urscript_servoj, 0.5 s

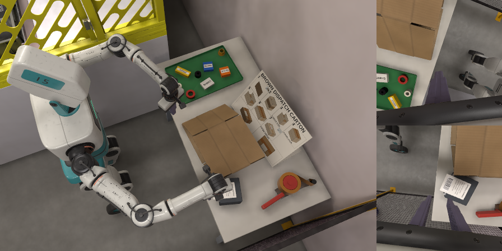R joints 91 64 -84 68 -92 95 -84, 506 -514 207, 2 0 -100, 100 -5 2, 42. L joints 103 -2 -99 66 106 -87 3, 485 -61 226, 0 0 -100, -90 -44 0, 0. Torso joints 386. Base. Camera 310 -718 1664, 14 36 -92, 92 -39 -1
servoj([1.5798, 1.1234, -1.4642, 1.1841, -1.6088, 1.6584, -1.4603]) # right
rq_move(172) # right
servoj([1.7993, -0.0421, -1.7311, 1.1584, 1.8490, -1.5109, 0.0570]) # left
rq_move(255) # left
set_torso([0.386])
set_base([0.000, 0.000, 0.0000])

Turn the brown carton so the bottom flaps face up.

servoj([1.3916, 1.3555, -1.4583, 1.7051, -1.6518, 1.2141, -1.3826]) # right
rq_move(160) # right
